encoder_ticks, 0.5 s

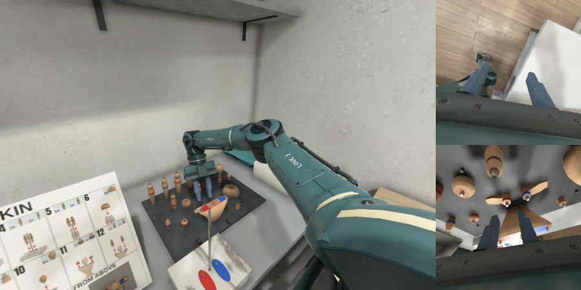R joints 94 35 -121 48 -57 95 23, 515 -343 72, -42 12 -90, -27 -96 0, 32. L joints 126 4 99 126 -114 -61 -25, 182 511 170, 1 0 -100, 99 10 1, 66. Torso joints 363. Base. Head -40 26. Camera 100 -59 522, 69 -58 -44, -64 -77 0
3120,2441,668,2591,1401,3130,2309,32,3481,2099,3177,3482,747,1353,1760,66,363,0,0,2048,1592,2345

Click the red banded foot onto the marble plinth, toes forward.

3104,2445,667,2605,1393,3109,2303,15,3481,2099,3177,3482,747,1353,1760,66,363,0,0,2048,1593,2345
